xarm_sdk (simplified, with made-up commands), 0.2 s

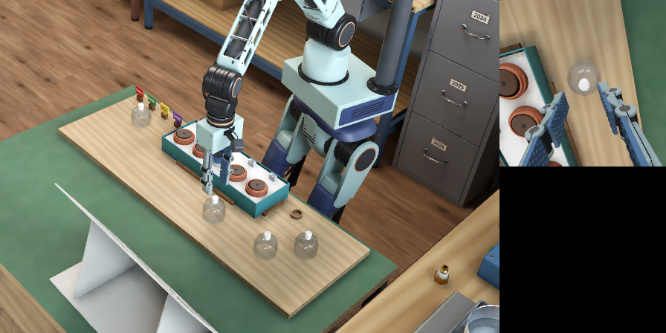R 526 241 129, -1 0 -100, 97 24 -1, 43. Base. Camera 1220 1326 1230, -46 -63 -63, -84 53 9
arm.set_servo_cartesian([525.7, 241.0, 129.1, -179.5, 0.1, 103.6])
arm.set_gripper_position(266)
base.move(0.0, 0.0, 0.0)

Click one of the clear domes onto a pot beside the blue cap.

arm.set_servo_cartesian([527.5, 244.6, 119.1, -180.0, -0.1, 103.6])
base.move(-0.1, 0.0, 0.0)
